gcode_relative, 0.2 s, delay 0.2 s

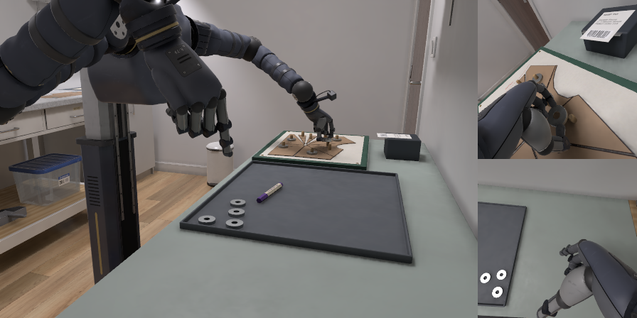R 426 -456 255, -26 48 -84, 88 -23 -41, 72, tips 15 -12 123, 15 106 124, 6 44 75, -10 40 66, -21 39 60. L 479 488 48, 16 -6 -99, -33 -94 0, 20, tips 17 -22 107, 17 -70 108, 7 -45 65, -10 -41 58, -22 -41 52. Base. Camera 687 -977 363, -34 90 -26, 94 35 0

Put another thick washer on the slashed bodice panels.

T2 G91 G1 X7.4 Y-7.8 Z0.0 A0.0 B0.0 C0.0 S5.3
